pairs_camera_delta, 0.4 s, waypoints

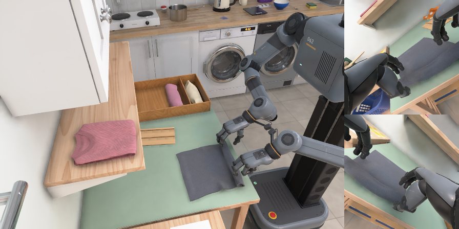R 259 129 1105, -15 80 58, -97 -1 -23, 52, tips 17 13 124, 27 81 125, 6 81 125, -13 40 67. L 290 230 980, -16 76 63, 97 0 24, 52, tips 17 -12 124, 27 -81 124, 6 -81 125, -13 -40 66. Base. Camera 1699, -5 -77 -64

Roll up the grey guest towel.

R: position x=+15 y=+13 z=+14 rotation rx=-1.0 ry=-3.8 rz=+3.8 grip=+9 thumb thumb_x=+0 thumb_y=-6 thumb_z=+0 index index_x=+0 index_y=+5 index_z=+0 middle middle_x=+0 middle_y=+6 middle_z=+0 ring ring_x=+0 ring_y=+0 ring_z=+0 | L: position x=+16 y=+13 z=+14 rotation rx=-1.1 ry=-3.7 rz=+3.9 grip=+8 thumb thumb_x=+0 thumb_y=+5 thumb_z=+0 index index_x=+0 index_y=-5 index_z=+0 middle middle_x=+0 middle_y=-5 middle_z=+0 ring ring_x=+0 ring_y=+0 ring_z=+0 | base forward=+0 left=+0 turn_left=+0.0
